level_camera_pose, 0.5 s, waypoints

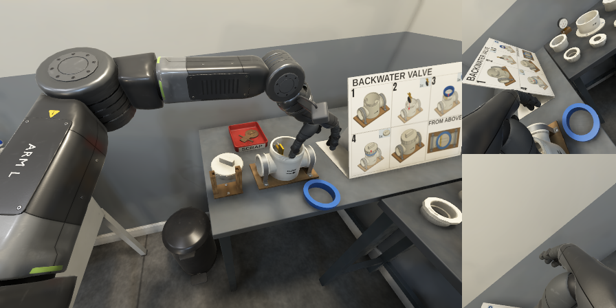R 556 86 113, 30 21 93, 95 1 -31, 96, tips 15 -12 123, 21 106 124, 4 106 125, -13 107 122, -28 104 102. L 191 312 352, 3 100 1, -96 3 -27, 95, tips 15 9 124, 24 -100 125, 6 -103 125, -10 -40 66, -21 -39 60. Base. Head 18 33. Camera 466, -4 67 74, 100 5 0
R639521278530521593595501469096t500500500i500500500m500500500r500500500l500500500 L548578338503600501404503473095t500500500i500500500m500500500r500500500l500500500 B500500500 E500500

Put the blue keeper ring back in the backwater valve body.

L557588329501600500406501465096t500503499i500494499m500497500r500501500
